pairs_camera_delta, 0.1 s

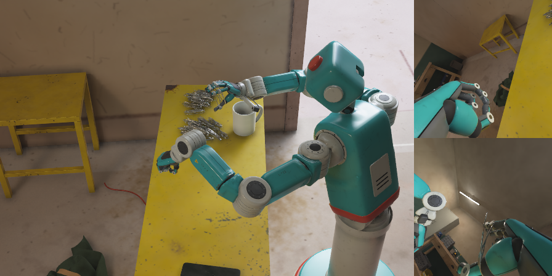R 18 -102 1682, -79 58 -20, -21 -57 -80, 62, tips 12 -1 81, 14 71 82, 3 71 83, -8 70 80, -17 59 71. L -102 94 1651, 3 76 65, 88 28 -37, 0, tips 10 -27 72, 15 -32 72, 4 -29 45, -7 -27 40, -14 -27 36. Camera 1857, -2 -76 -65

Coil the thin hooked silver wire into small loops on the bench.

R: position x=-9 y=+53 z=+19 rotation rx=+3.3 ry=+17.2 rz=-11.4 grip=+1 thumb thumb_x=+0 thumb_y=-4 thumb_z=-1 index index_x=+1 index_y=+4 index_z=-2 middle middle_x=+1 middle_y=+1 middle_z=-1 ring ring_x=+0 ring_y=+1 ring_z=-1 little little_x=-2 little_y=+0 little_z=+0 | L: position x=+0 y=+0 z=+0 thumb thumb_x=+1 thumb_y=-2 thumb_z=-1 index index_x=-1 index_y=+2 index_z=-1 middle middle_x=+0 middle_y=+0 middle_z=-1 ring ring_x=+0 ring_y=+0 ring_z=+0 little little_x=+0 little_y=+0 little_z=-1
